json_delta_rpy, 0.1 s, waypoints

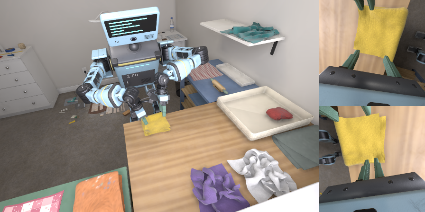R 586 -45 830, 0 21 -98, 98 17 4, 14. L 544 74 837, 24 -10 -96, -97 1 -25, 70. Base. Camera 1276 -78 1488, -77 14 -63, 25 97 -8

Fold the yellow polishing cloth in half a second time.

{"right": {"position": {"x": 7.1, "y": -12.6, "z": 0.6}, "rotation": {"roll": 4.1, "pitch": 5.9, "yaw": -14.2}}, "left": {"position": {"x": -0.9, "y": 0.1, "z": -0.3}, "rotation": {"roll": -0.3, "pitch": 0.9, "yaw": -0.1}}, "base": {"forward": 0.3, "left": 0.0, "turn_left": 0.0}}
